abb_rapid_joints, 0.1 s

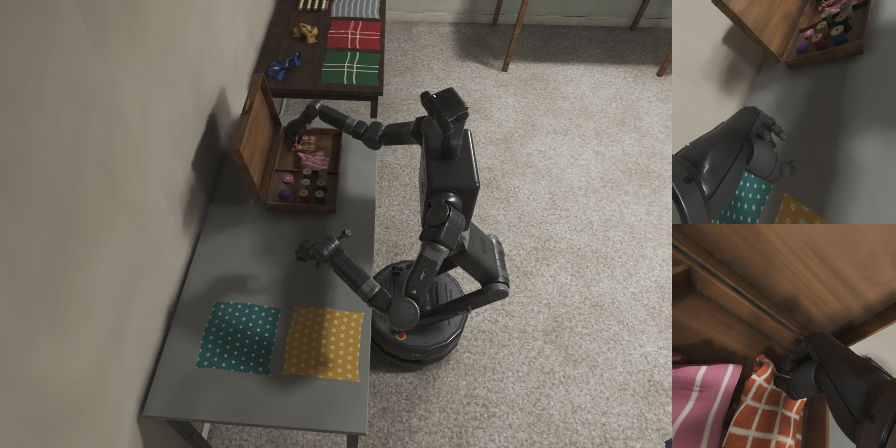R joints 50 29 7 49 26 -66 -22, 623 -501 832, -1 0 -100, 100 -7 -1, 0, tips 15 35 124, 17 50 125, 6 45 63, -11 43 56, -22 42 51. L joints 47 61 -37 111 78 -71 -6, 458 252 952, 0 0 -100, -71 71 0, 22, tips 15 -21 125, 15 -72 126, 7 -44 74, -10 -40 66, -21 -39 59. Torso joints 292. Base. Camera 288 1175 2336, 6 -62 -78, -100 -7 -2
T_ROB_R: MoveAbsJ [49.6,28.6,7.3,48.8,26.1,-66.5,-21.5], vmax, fine, tool0;
T_ROB_R: g_MoveTo 0.0;
T_ROB_R: Set_thumb [14.8,34.5,124.4];
T_ROB_R: Set_index [16.9,49.7,125.1];
T_ROB_R: Set_middle [6.4,44.9,62.6];
T_ROB_R: Set_ring [-10.6,42.6,55.8];
T_ROB_R: Set_little [-21.9,42.0,50.9];
T_ROB_L: MoveAbsJ [47.3,60.5,-37.4,111.5,78.2,-70.6,-6.3], vmax, fine, tool0;
T_ROB_L: g_MoveTo 22.3;
T_ROB_L: Set_thumb [14.9,-20.7,124.7];
T_ROB_L: Set_index [14.7,-72.3,125.8];
T_ROB_L: Set_middle [6.6,-43.8,73.9];
T_ROB_L: Set_ring [-9.7,-40.1,66.1];
T_ROB_L: Set_little [-21.5,-38.8,59.1];
Set_torso [292.3];
Set_base [0.0,0.0,0.0];

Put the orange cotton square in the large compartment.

T_ROB_R: MoveAbsJ [49.5,28.5,7.3,48.8,26.1,-66.2,-21.5], vmax, fine, tool0;
T_ROB_R: Set_thumb [18.8,64.5,111.4];
T_ROB_R: Set_index [23.0,21.0,108.9];
T_ROB_R: Set_middle [6.4,44.7,63.2];
T_ROB_R: Set_ring [-10.8,42.9,55.4];
T_ROB_R: Set_little [-21.1,41.2,51.8];
T_ROB_L: g_MoveTo 22.0;
T_ROB_L: Set_thumb [15.0,-20.5,124.8];
T_ROB_L: Set_index [14.6,-72.4,125.8];
T_ROB_L: Set_middle [6.6,-43.7,73.9];
T_ROB_L: Set_ring [-9.7,-40.1,66.2];
T_ROB_L: Set_little [-21.0,-38.9,58.9];
Set_base [0.0,0.1,0.0];
